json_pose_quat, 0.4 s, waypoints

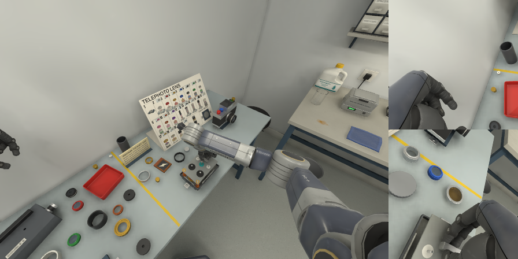R 537 -104 79, -11 12 -99, 57 -81 -16, 7, tips 15 34 124, 24 55 125, 6 58 124, -10 43 56, -22 42 51. L 423 479 331, 0 0 -100, -100 -6 0, 15, tips 15 -25 124, 15 -68 125, 6 -43 74, -10 -40 66, -21 -39 60. Base. Camera 115 -7 701, 70 -8 -71, -11 -99 0
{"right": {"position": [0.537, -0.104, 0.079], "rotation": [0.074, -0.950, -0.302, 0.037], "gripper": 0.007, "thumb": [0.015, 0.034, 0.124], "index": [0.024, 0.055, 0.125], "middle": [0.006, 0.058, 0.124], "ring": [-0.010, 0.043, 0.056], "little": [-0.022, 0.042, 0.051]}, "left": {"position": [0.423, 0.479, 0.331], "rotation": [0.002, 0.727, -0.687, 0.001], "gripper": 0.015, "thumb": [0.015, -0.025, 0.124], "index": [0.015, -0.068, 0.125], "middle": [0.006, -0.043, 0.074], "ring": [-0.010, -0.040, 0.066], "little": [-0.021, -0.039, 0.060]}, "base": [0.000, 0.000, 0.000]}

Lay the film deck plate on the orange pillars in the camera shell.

{"right": {"position": [0.537, -0.104, 0.069], "gripper": 0.000, "thumb": [0.017, 0.050, 0.119], "index": [0.022, 0.045, 0.121], "middle": [0.005, 0.054, 0.122]}, "left": {"little": [-0.022, -0.039, 0.059]}}
